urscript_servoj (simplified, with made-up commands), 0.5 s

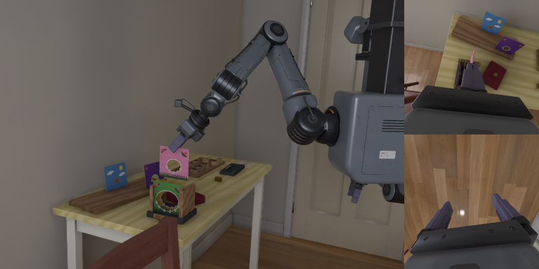R joints 29 -4 6 74 11 -101 93, 595 -243 707, 5 14 -99, 95 -30 0, 94. L joints 147 10 77 137 54 -6 -16, 144 664 1045, 32 56 -76, 87 -50 0, 1. Torso joints 385. Base. Camera -1152 715 1338, 98 -11 -19, -10 -99 4
right: servoj([0.5003, -0.0612, 0.1067, 1.2993, 0.1985, -1.7604, 1.6194])
right: rq_move(0)
left: servoj([2.5689, 0.1769, 1.3470, 2.3937, 0.9473, -0.0963, -0.2774])
left: rq_move(252)
set_torso([0.385])
set_base([0.000, 0.000, 0.0000])

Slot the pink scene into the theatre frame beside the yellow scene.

left: servoj([2.5591, 0.2565, 1.3945, 2.4022, 0.9462, -0.1852, -0.3245])
left: rq_move(255)
set_base([0.000, 0.000, -0.0001])
